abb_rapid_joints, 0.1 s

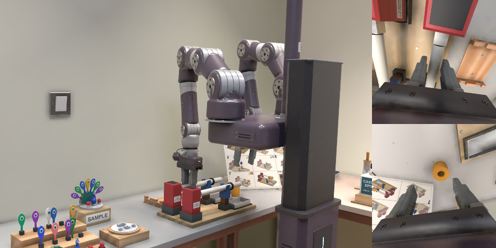R joints 15 37 32 126 -2 -27 -3, 315 -254 156, 20 -3 -98, 17 99 0, 76. L joints -22 59 12 121 1 -12 -69, 316 86 100, 0 0 -100, 100 0 0, 31. Torso joints 851. Base. Camera -814 1224 509, 71 -70 -10, -70 -71 2
T_ROB_R: MoveAbsJ [14.9,36.6,32.3,126.5,-2.1,-27.1,-3.1], vmax, fine, tool0;
T_ROB_R: g_MoveTo 76.2;
T_ROB_L: MoveAbsJ [-21.9,58.5,12.3,121.4,1.3,-12.5,-69.4], vmax, fine, tool0;
T_ROB_L: g_MoveTo 30.7;
Set_torso [850.5];
Set_base [0.0,0.0,0.0];

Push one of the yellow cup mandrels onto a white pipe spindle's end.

T_ROB_R: MoveAbsJ [14.5,36.7,32.2,126.3,-1.9,-26.8,-2.9], vmax, fine, tool0;
T_ROB_L: MoveAbsJ [-22.0,58.1,12.3,121.7,1.6,-12.2,-70.1], vmax, fine, tool0;
Set_base [0.0,-0.4,0.0];
